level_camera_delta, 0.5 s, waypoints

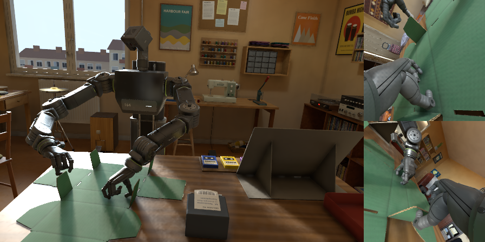R -382 419 786, 35 85 -40, 74 -51 -43, 28, tips 15 12 90, 13 69 92, 5 37 62, -9 33 55, -18 33 50. L -196 492 768, 6 97 -24, 96 1 29, 29, tips 13 -11 91, 13 -69 91, 5 -37 62, -8 -34 55, -18 -33 50. Base. Camera 494, 1 25 97, 100 -6 0

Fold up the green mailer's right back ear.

R558518493504500535502t498498500i500500500m500500500r500500500l500500500 L500509501501500500502t505501500i500500502m500500500r500500500l500500500 B500500500
